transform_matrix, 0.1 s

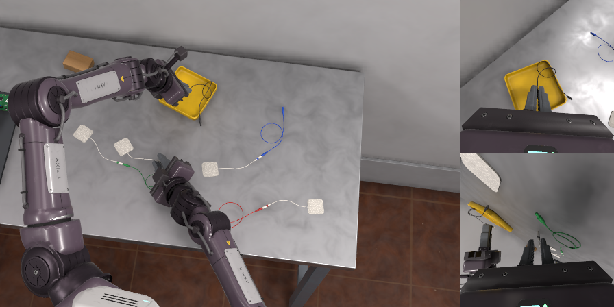R 429 381 29, 24 81 -53, -83 -11 -55, 13. L 605 486 50, 52 -9 -85, -16 -99 0, 3. Camera 62 -177 1634, 29 26 -92, 74 -67 4
right matrix: 0.504 -0.829 0.243 0.429 -0.576 -0.112 0.810 0.381 -0.644 -0.548 -0.534 0.029; gripper: 0.013
left matrix: 0.838 -0.164 0.521 0.605 -0.136 -0.987 -0.090 0.486 0.528 0.005 -0.849 0.050; gripper: 0.003

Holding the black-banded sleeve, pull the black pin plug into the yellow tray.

right matrix: 0.498 -0.834 0.238 0.427 -0.570 -0.107 0.815 0.376 -0.654 -0.541 -0.529 0.037; gripper: 0.016
left matrix: 0.838 -0.163 0.520 0.604 -0.137 -0.987 -0.090 0.486 0.528 0.004 -0.849 0.050; gripper: 0.000
